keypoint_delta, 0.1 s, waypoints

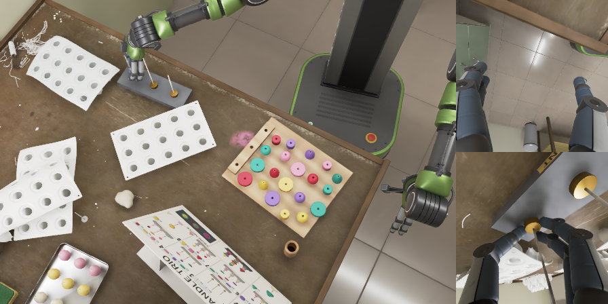R -398 1316 829, -28 91 -31, 44 -16 -88, 15, tips 0 -17 145, 12 19 147, -12 11 145. L 413 1263 344, 0 100 0, 28 0 96, 126, tips 0 75 145, 12 -74 147, -12 -74 147. Camera 1357, -5 92 38, 100 6 0

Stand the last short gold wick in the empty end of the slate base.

R501502498494501511502499495t500495500i500504500m500504500 L501500500500500500499500500
